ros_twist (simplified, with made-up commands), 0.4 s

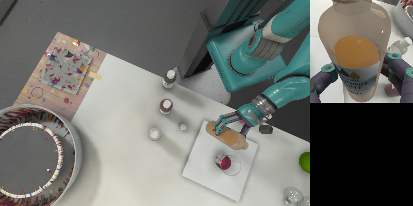R 303 -314 1078, 32 -82 -47, -76 -52 39, 40, tips 0 -29 122, 10 23 123, -10 26 123. Camera 215 -517 1611, -15 7 -99, 35 94 1

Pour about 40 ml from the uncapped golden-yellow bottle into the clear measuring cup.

twist: {linear: {x: 0.050, y: 0.076, z: -0.027}, angular: {x: 0.01, y: 0.11, z: -0.01}}
gripper: {position: 0.025}
thumb: {thumb_x: 0.000, thumb_y: 0.000, thumb_z: 0.000}
index: {index_x: 0.000, index_y: 0.000, index_z: 0.000}
middle: {middle_x: 0.000, middle_y: 0.000, middle_z: 0.000}
